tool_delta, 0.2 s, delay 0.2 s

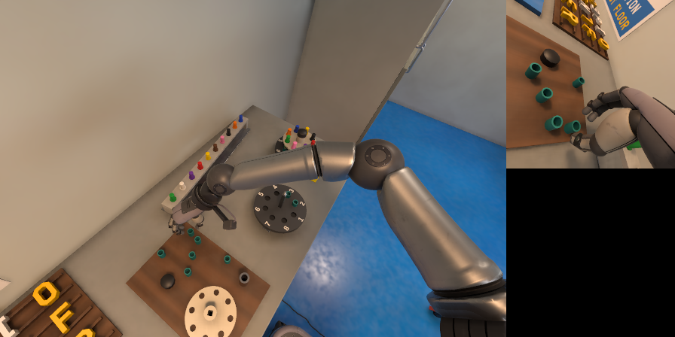R -123 583 244, 0 100 0, -97 0 -26, 28, tips 13 19 105, 19 60 105, 5 60 105, -9 34 55. Base. Camera 630, 6 79 61, 100 -8 0

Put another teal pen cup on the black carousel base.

R501500516500500500501t500500500i500500500m500500500r500500500 B500500500
